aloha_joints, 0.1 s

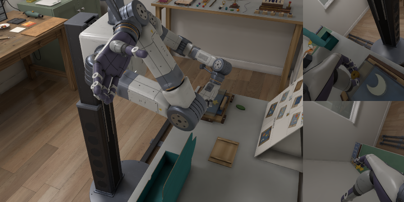R joints 79 13 14 131 108 107 -96, 301 -533 645, 66 -75 5, -62 -58 -53, 96, tips 15 -12 123, 21 106 124, 4 106 125, -13 107 122, -28 104 102. L joints 29 46 -44 106 88 -84 -75, 394 173 53, 1 0 -100, 44 90 0, 19, tips 16 -30 124, 24 -64 125, 5 -65 125, -10 -42 57, -21 -41 52. Torso joints 720. Base. Camera 524 -985 940, -27 76 -59, 95 31 -3
[0.514, 0.811, -0.774, 1.855, 1.539, -1.467, -1.307, 0.20, 0.016, -0.030, 0.124, 0.024, -0.064, 0.125, 0.005, -0.065, 0.125, -0.010, -0.042, 0.057, -0.021, -0.041, 0.052, 1.382, 0.225, 0.246, 2.290, 1.882, 1.864, -1.669, 1.00, 0.015, -0.012, 0.123, 0.021, 0.106, 0.124, 0.004, 0.106, 0.125, -0.013, 0.107, 0.122, -0.028, 0.104, 0.102, 0.720, 0.000, 0.000, 0.000]

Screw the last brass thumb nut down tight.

[0.666, 0.700, -0.904, 1.734, 1.570, -1.743, -1.667, 0.04, 0.016, -0.046, 0.119, 0.023, -0.056, 0.123, 0.006, -0.058, 0.122, -0.011, -0.042, 0.056, -0.021, -0.041, 0.051, 1.384, 0.226, 0.246, 2.291, 1.882, 1.864, -1.671, 1.00, 0.015, -0.012, 0.123, 0.021, 0.106, 0.124, 0.004, 0.106, 0.125, -0.013, 0.107, 0.122, -0.028, 0.104, 0.102, 0.720, 0.000, 0.000, 0.000]
